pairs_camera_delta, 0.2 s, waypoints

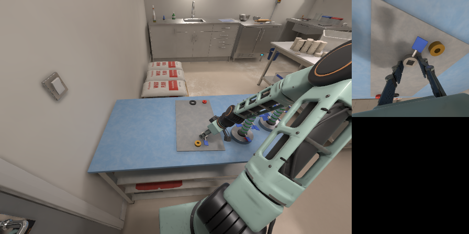R 183 103 811, -27 41 87, -78 44 -44, 47. Base. Camera 680, 0 -71 -71

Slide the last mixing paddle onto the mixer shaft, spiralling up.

position x=+1 y=+0 z=+1 rotation rx=+0.1 ry=+0.1 rz=-0.1 grip=-11 | base forward=+0 left=+0 turn_left=+0.0
